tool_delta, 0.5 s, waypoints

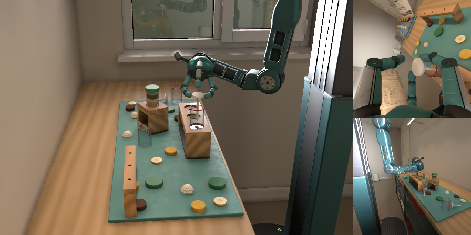R 72 459 1264, -10 39 -91, 4 92 39, 43, tips 0 -26 150, 27 15 152, -27 16 152. Base. Camera 703, 0 40 92, 100 0 0

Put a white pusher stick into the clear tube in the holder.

R500513506499500500485t500501500i492496497m508495497 B500500500
